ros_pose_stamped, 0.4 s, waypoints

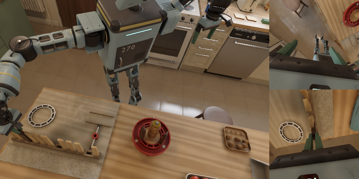R 260 -755 172, 0 0 -100, 77 -64 0, 9. L 352 250 495, 0 0 -100, 0 -100 0, 110. Base. Camera 799 -477 986, -49 37 -79, 50 86 9
right_pose: {position: {x: 0.2596, y: -0.7550, z: 0.1722}, orientation: {x: -0.906, y: -0.423, z: -0.003, w: 0.001}}
right_gripper: {position: 0.0090}
left_pose: {position: {x: 0.3520, y: 0.2504, z: 0.4947}, orientation: {x: -1.000, y: -0.001, z: 0.000, w: 0.000}}
left_gripper: {position: 0.1100}
base: {forward: 0.0000, left: 0.0000, turn_left: 0.000}

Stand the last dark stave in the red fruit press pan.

right_pose: {position: {x: 0.2466, y: -0.7219, z: 0.2243}, orientation: {x: -0.906, y: -0.422, z: -0.004, w: 0.001}}
right_gripper: {position: 0.0000}
left_pose: {position: {x: 0.3518, y: 0.2507, z: 0.4948}, orientation: {x: -1.000, y: -0.001, z: 0.000, w: 0.000}}
base: {forward: 0.0000, left: -0.0001, turn_left: 0.000}
